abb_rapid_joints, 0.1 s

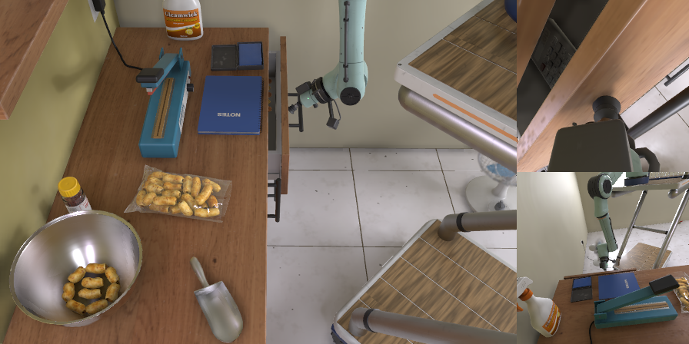R joints 1 108 4 83 -39 -58 28, 757 21 492, 56 56 -61, 24 -82 -52, 40. Camera 81 766 1406, 48 -45 -76, -69 -72 -1
MoveAbsJ [0.7,108.3,4.2,83.4,-39.0,-58.0,28.1], vmax, fine, tool0;
g_MoveTo 40.0;

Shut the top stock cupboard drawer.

MoveAbsJ [-1.0,108.4,5.9,79.6,-38.5,-55.0,29.4], vmax, fine, tool0;
